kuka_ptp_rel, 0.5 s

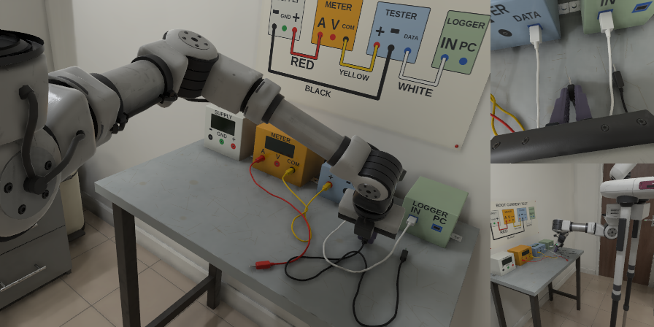R joints -31 96 112 96 118 65 -92, 855 -97 26, 48 14 -87, 26 -96 -1, 11. Torso joints 628. Base. Camera 202 -355 500, 64 62 -46, 72 -68 9

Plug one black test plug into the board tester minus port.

PTP_REL {A1 -0.75, A2 1.89, A3 -1.81, A4 1.07, A5 -2.14, A6 1.23, A7 1.06}
GRIP(0.0)
